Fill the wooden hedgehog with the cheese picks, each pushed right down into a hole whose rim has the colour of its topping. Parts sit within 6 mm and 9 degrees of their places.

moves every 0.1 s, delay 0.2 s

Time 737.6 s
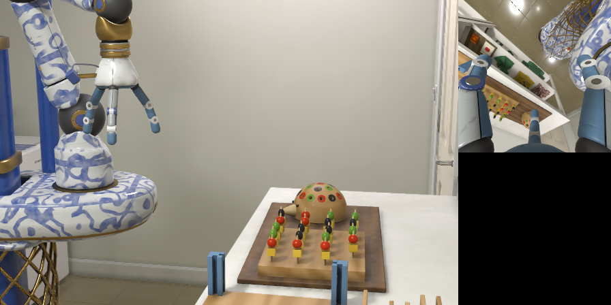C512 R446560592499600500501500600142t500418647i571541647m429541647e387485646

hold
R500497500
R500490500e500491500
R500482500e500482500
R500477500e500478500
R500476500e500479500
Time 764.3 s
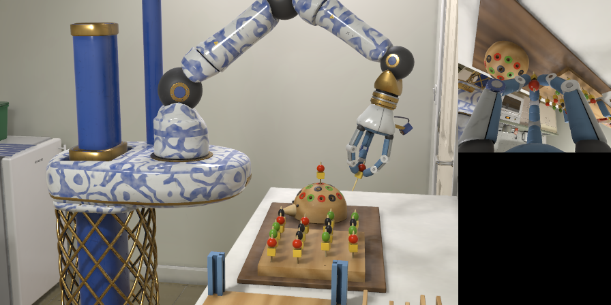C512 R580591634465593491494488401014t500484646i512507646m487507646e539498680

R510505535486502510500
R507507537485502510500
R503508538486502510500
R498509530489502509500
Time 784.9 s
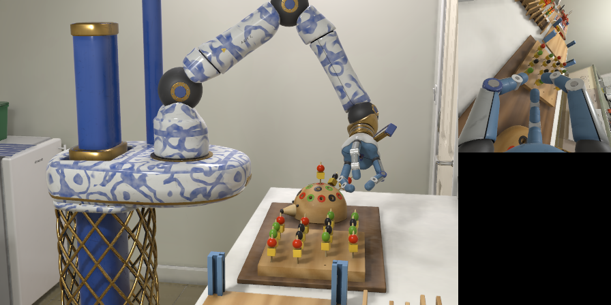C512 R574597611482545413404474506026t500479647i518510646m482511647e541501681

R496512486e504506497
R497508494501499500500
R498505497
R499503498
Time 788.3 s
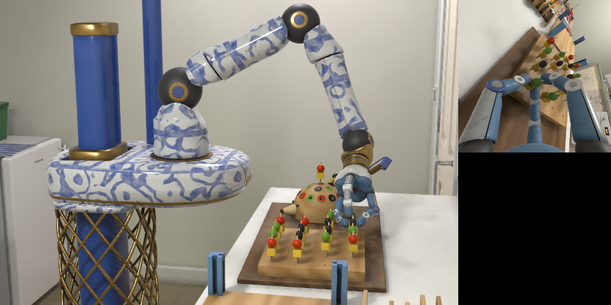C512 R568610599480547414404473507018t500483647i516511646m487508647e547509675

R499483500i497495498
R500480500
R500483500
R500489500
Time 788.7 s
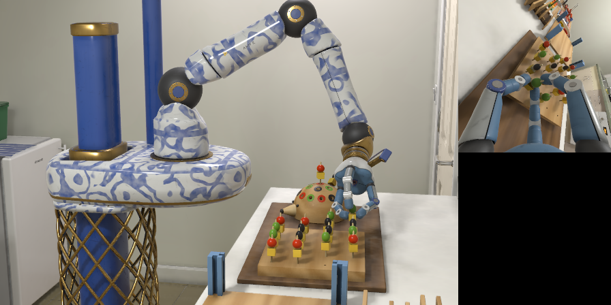C512 R568604599480547414404473507018t500483647i517510646m488508646e544504675

R500495500
hold
hold
R500496500499500501500
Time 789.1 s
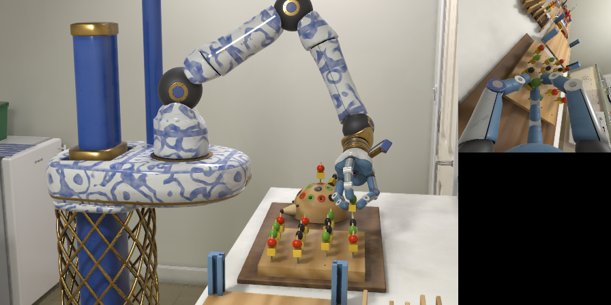C512 R568601599480547414404473508018t500483647i517510646m488508646e542502675

R500492501m503496498
R501490504499500502500
R503490507499499503500
R507489514500497506500
R510489522500496510500
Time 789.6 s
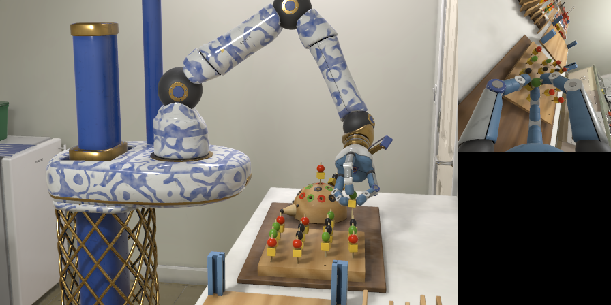C512 R568598599479546414405471508018t500483647i517510646m488508646e541501676

R512491528501495513500
R514494531502493515500
R514497530503493516500
R512498529503494517500
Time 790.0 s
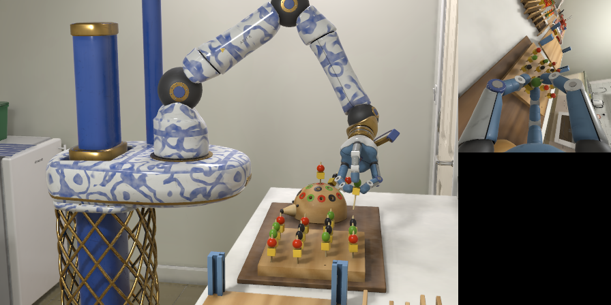C512 R572594608478544413409458502018t500483647i517510646m488508646e541500679

R512499528503494517500
R512500528504493516500m502495498
R511501528505493515500
R511501528505493515500
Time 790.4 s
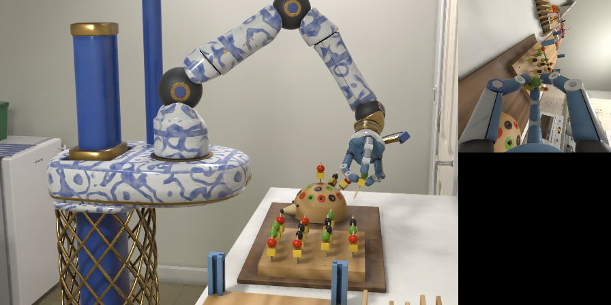C512 R579593623476542412425435489018t500483647i517510646m488508646e542502684

R511502530505493516500
R509504531506493515500
R506506529506494514500
R503507526505494513500
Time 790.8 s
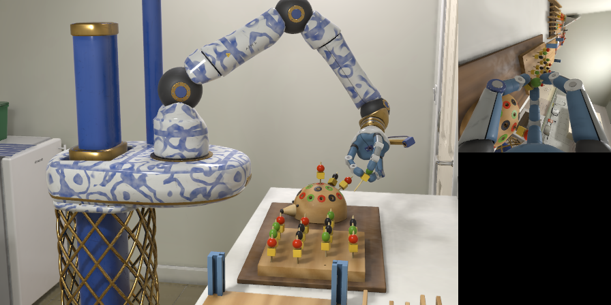C512 R584594636476544413444421476018t500483647i516510646m487507646e544505687

R500508518504496510500
R496507508502499506500
R493506502
R493506500
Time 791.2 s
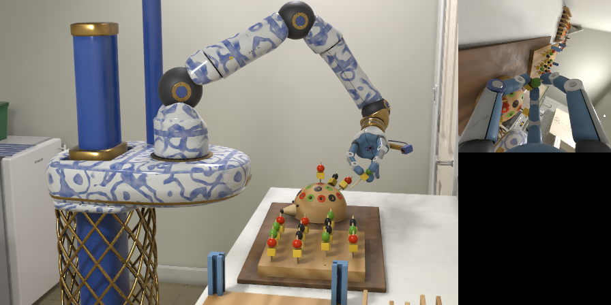C512 R585597646475546415459415466018t500483647i516510646m487507646e545508689

R495504500
R496503500
hold
hold
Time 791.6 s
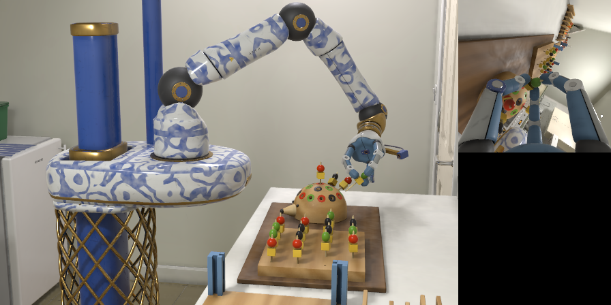C512 R582599646474546415461414466018t500483647i516510646m487507646e546509689

hold
R499500500
R498501501500500501500
R497503502500501502500
R496503501
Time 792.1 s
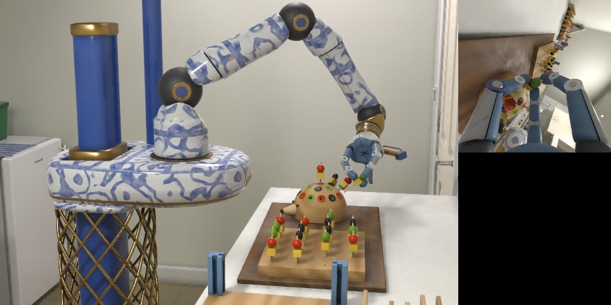C512 R581600647473546415462414466018t500483647i516510646m487507646e546509689

R496503500501500501500
R496503500
R496503500500500500500
R496503500
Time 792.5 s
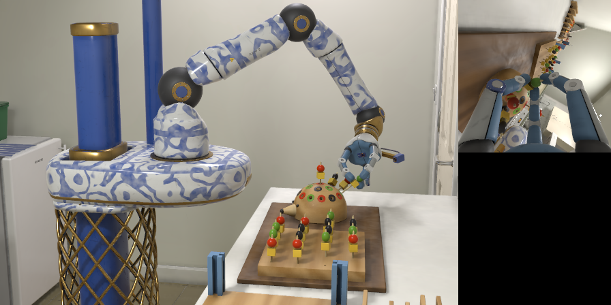C512 R580601647472546416463414466018t500483647i516510646m487507646e546509689

R495503500
R495503500
R496503500
R496503500
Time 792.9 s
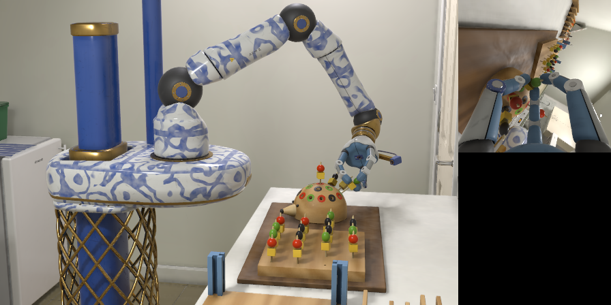C512 R578603647472545415463414466018t500483647i517510646m487507646e546509689

R496503500
R495503501
R496503501
R497503500i497496499m502496499
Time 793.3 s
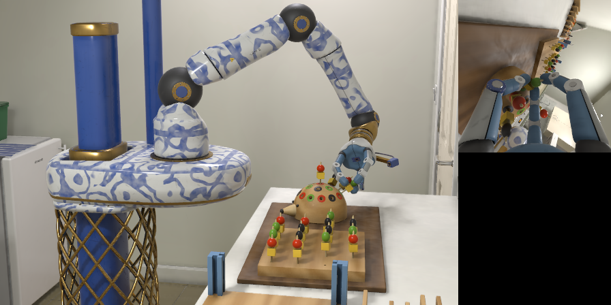C512 R576604647472545415463414466018t500483647i517510646m488507646e546509690

R500499500t500507497i496496498
Ri495496498
Rm502495498
hold
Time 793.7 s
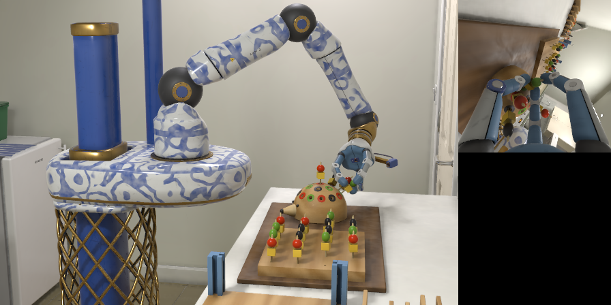C512 R576604647472545415463414466018t500483647i517510646m488508646e546509690

hold
hold
Ri497496499m501496499
hold
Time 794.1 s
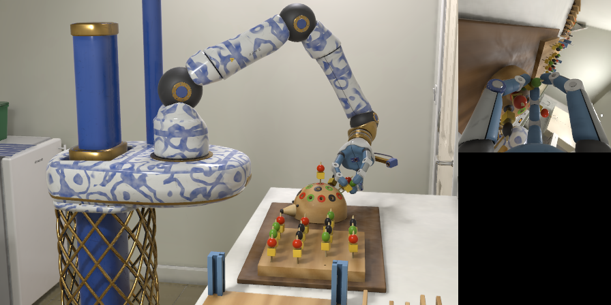C512 R576604647472546415463414466017t500483647i517510646m488507646e546509690

hold
Rt500506498
R500501499t500503499i498498499m501498499
Rt500499500i501500500m500500499
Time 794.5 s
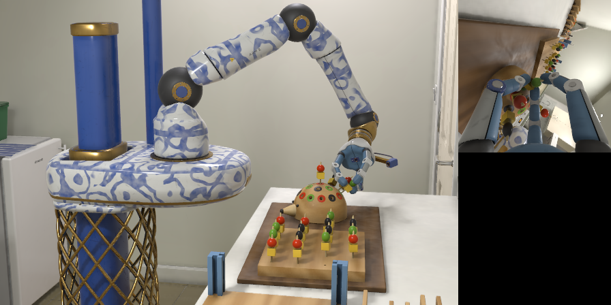C512 R576604647472545415463414466018t500483647i517510647m487508646e546509690

Rm499500500
Rt500498500i501501500m498501500
Rt500498500i502501500m497501501
Rt500497500i503502500m496502501
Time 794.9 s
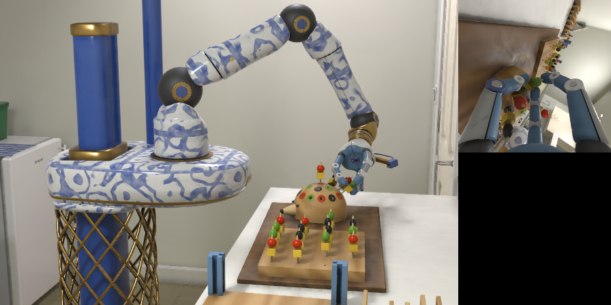C512 R576604647472545415463414466021t500481647i518510647m487509646e546510690

Rt500495499i505503499m493503500
Ri502501500
hold
Ri499499500
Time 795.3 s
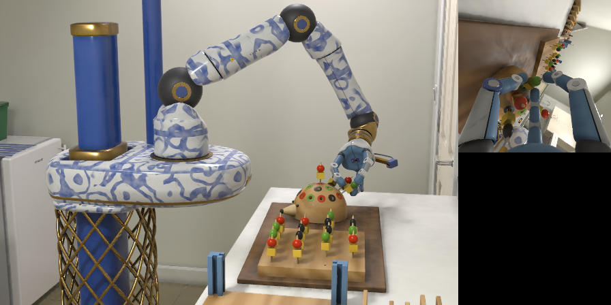C512 R576605647472546415463414466029t500477647i521513646m482511647e546510690

R502497502
R505493505
R508490506500500499500
R509488506499500498500
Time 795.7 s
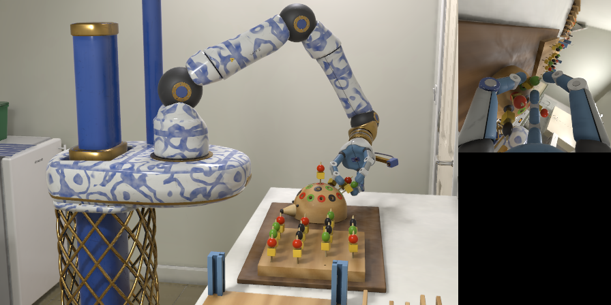C512 R577604648472546416463414466032t500476646i521512647m479512646e546509690

R506486504498500496500
R501484500497500495500
R493480491494502492500
R485474482491504489500
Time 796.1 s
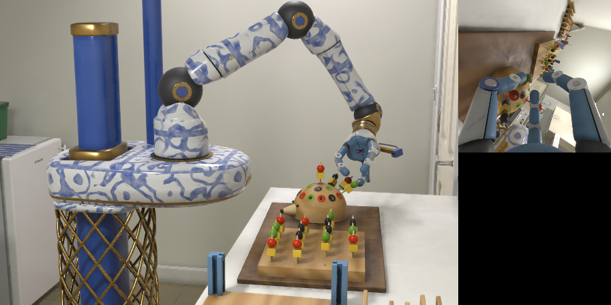C512 R580597650474545414458415468032t500476646i521512647m479512646e544506691

R479473475490505488500
R474477471490506487500
R471483469490506485500
R470487468490505484500
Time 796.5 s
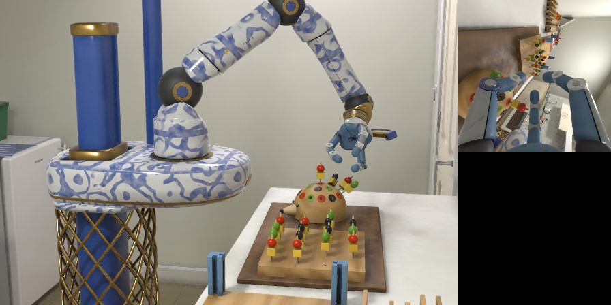C512 R571586639476537410441421483032t500476646i521512647m479512646e538497690

R469492466492505484500
R467497465494504484500
R466503464495504483500
R466507464497504482500
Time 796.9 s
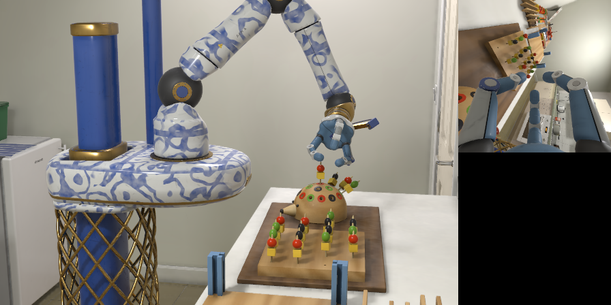C512 R559582627477532408425434496032t500476646i521512647m479512646e533492688

R466513464500505483500
R467518465502506484500
R470524468504506485500
R474527472505506487500
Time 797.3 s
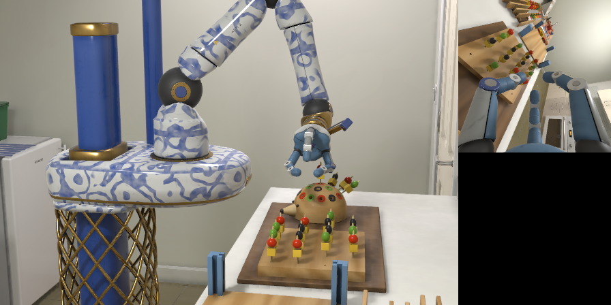C512 R542588609479535409409458505032t500476646i521512647m479512646e531489681

R480526479506505491500
R488523487506503494500
R494518494
R498512498502500499500
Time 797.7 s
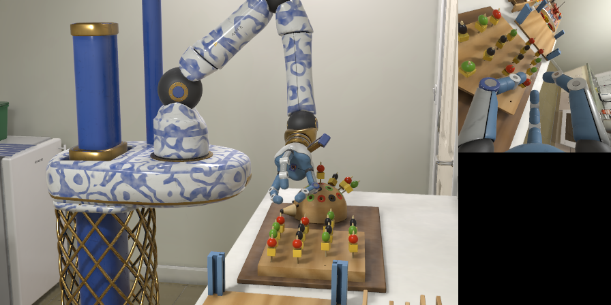C512 R533599599478545413405472509032t500476646i521512647m479512646e535492674

R500508500
R500505500
R500503500
hold
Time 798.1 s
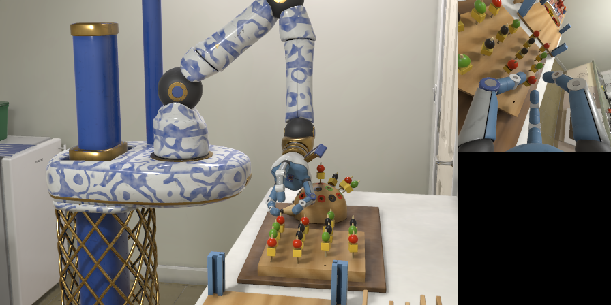C512 R532604599479546414404472509032t500476646i521512647m479512646e537495673

hold
Rt500499500i501501500m499501500
R498502498t500496500i503502500m496502500
R496506496
R494511493
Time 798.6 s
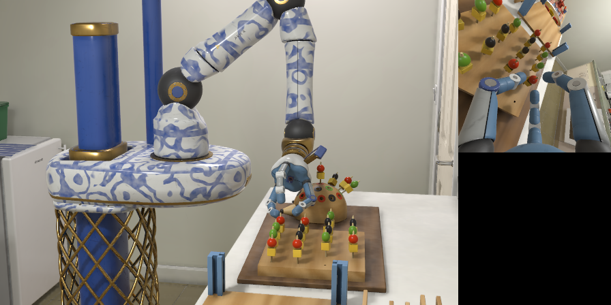C512 R532604598479547414404472509035t500474646i522513647m478513646e537496673

R493513492
R493512493
R495508495
R497505496
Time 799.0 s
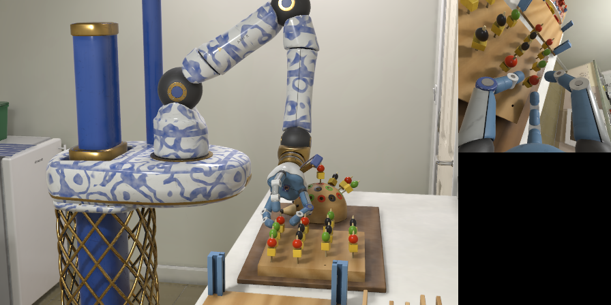C512 R529609596479546414404472509040t500472646i524514647m476514646e540500671

hold
hold
R500500500
hold
